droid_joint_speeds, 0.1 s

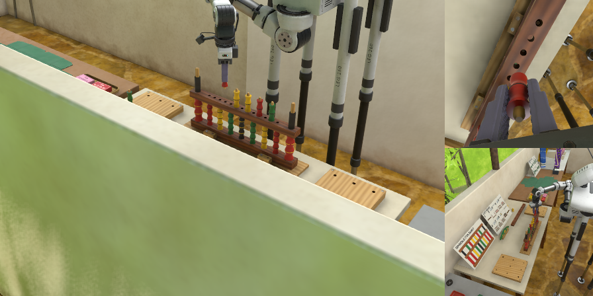R joints 89 108 -70 135 -63 91 -81, 537 -83 265, 0 0 -100, -76 -65 1, 20. Torso joints 683. Base. Camera 1873 991 1139, -64 -52 -57, -63 78 0

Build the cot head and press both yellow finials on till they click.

[-0.05, -0.02, -0.10, 0.02, -0.08, -0.06, 0.04, 1.00, 0.001, 0.000, 0.000, 0.00]
